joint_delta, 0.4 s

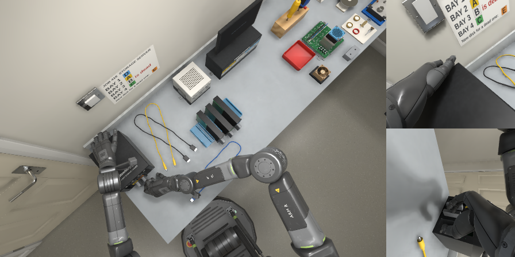R joints 96 11 -128 90 1 -12 47, 516 89 55, 67 16 -72, -22 98 1, 39, tips 15 19 125, 24 75 126, 7 72 123, -10 40 66, -21 39 59. L joints 59 15 -40 57 26 -48 27, 729 150 109, 29 -15 -94, -95 2 -30, 0, tips 65 -96 80, 23 -83 106, 5 -84 111, -13 -78 106, -33 -72 92. Torso joints 341. Base. Camera 420 -52 1069, 19 -12 -97, -54 -84 0

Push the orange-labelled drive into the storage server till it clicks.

R503497498501508473502495t501507499i500496499m498501502r500500500l501500499 L502496500492495505502500t500500500i500506498m500501500r500501500l501507497 B500500500
